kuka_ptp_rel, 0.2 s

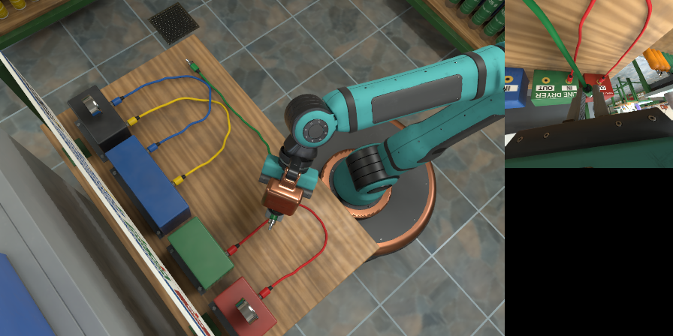R joints 33 -26 125 40 61 -70, 473 -117 134, 62 28 -74, -40 92 1, 15. Camera 694 -75 990, -29 -16 -94, -67 74 8

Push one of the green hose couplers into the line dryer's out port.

PTP_REL {A1 -0.89, A2 1.28, A3 1.18, A4 -2.15, A5 -7.35, A6 6.73}
GRIP(0.4)
